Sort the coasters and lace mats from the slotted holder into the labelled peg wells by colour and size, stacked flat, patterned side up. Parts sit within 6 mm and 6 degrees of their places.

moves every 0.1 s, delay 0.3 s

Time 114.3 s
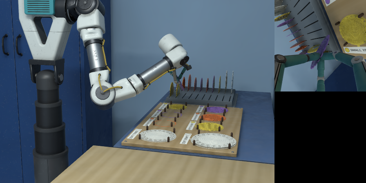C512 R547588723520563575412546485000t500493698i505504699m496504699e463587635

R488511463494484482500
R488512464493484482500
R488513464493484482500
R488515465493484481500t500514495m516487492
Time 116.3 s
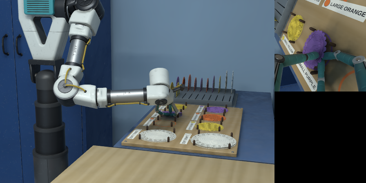C512 R535619682521567572481575436005t500490699i507506699m494506700e431581624

Ri501500501
R500499502
hold
hold
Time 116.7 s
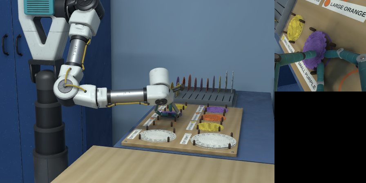C512 R535619683521567572481575436019t500484699i513508699m486508699e431581625

hold
R499499502
R498499498
R496499491
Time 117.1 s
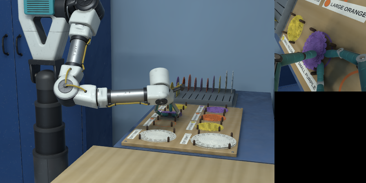C512 R536619683521567572481575436019t500485700i514508699m486508699e431581625

R494497483
R493493480
R496488488499499499500
R500482505499497497500e506499498
R505479522498494493500e512504501
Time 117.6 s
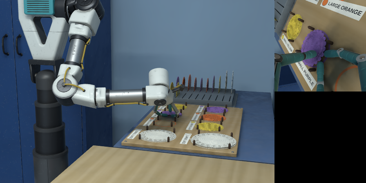C512 R535619679521567572481575436019t500485700i514508699m486508699e430580624

R507477532497490488500e515506503
R508478536496487484500e517506503
R508479537496485482500
R508482538496484482500
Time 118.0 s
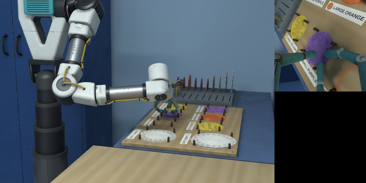C512 R535613681521567571488574434018t500485700i514508699m486508699e431579622

R508484539496484482500
R507486540496484482500
R507487540496485482500e521508508
R507489540496485482500e522508510
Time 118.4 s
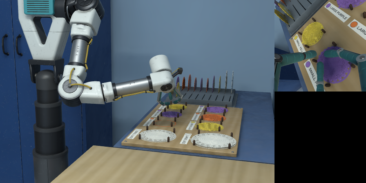C512 R538607693522566572514571431018t500485700i514508699m486508699e436580623

R507490540496485482500e523508511
R507492541496484481500
R506493541496484481500
R507494541496485481500
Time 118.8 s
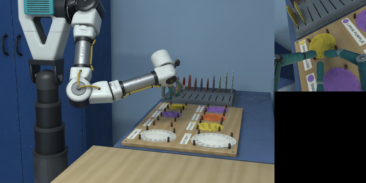C512 R541603707522565573541562433018t500485700i514508699m486508699e443583625

R507495541496485482500
R507496541496485482500e527506512
R507497541496484482500e527506513
R506499541496485482500e527505514
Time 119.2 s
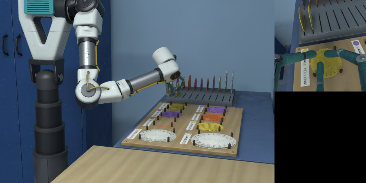C512 R543601720523563574565547440018t500485700i514508699m486508699e450585628

R506499541496485482500e527503513
R506501541495485481500e527502513
R507502541495485481500e528502514
R507504541496486483500e527502516
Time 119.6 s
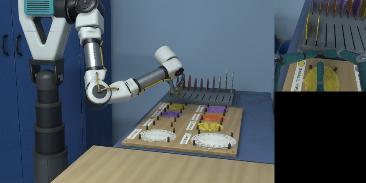C512 R546600734523562575583529452018t500485700i514508699m486508699e459586632

R507506542497488485500e526503519
R506508537498491489500e522503519
R505508529e515503517
R503506517e509502512
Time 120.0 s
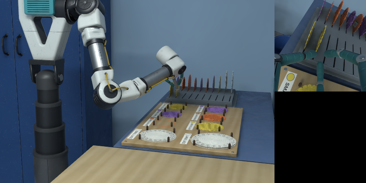C512 R548601748522561576594508466018t500485700i514508699m486508699e468587637

R501503508e504502507
Re502501503
hold
hold
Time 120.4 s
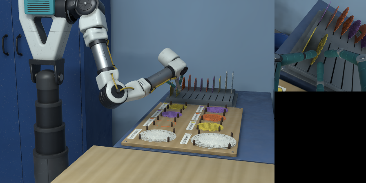C512 R550604758522561576596500472018t500485700i514508699m486508699e473588642

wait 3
R498499499
hold
hold
R499498499
hold
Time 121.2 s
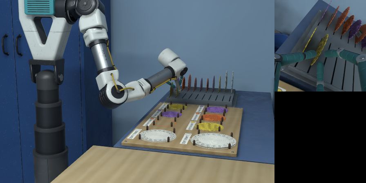C512 R550605758522561576596500472018t500485700i514508699m486508699e473589643

hold
R500503505t500506499i496498500m504498500
R502507510
R502508512t500505500i496497500m504498500
R502505509t500504500i496497500m504498500
Rt500504500i496497500m504498500
